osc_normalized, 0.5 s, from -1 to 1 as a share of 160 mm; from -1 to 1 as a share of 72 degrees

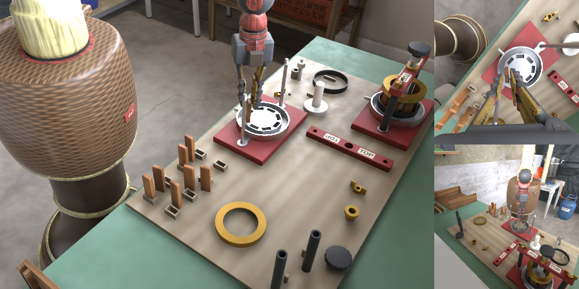R 518 64 885, 0 0 -100, 92 40 0, 18. Camera 663 -780 1530, -19 70 -69, 96 26 0

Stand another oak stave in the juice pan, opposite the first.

[-0.285, -0.134, 0.213, -0.002, 0.001, 0.137, 0.67]
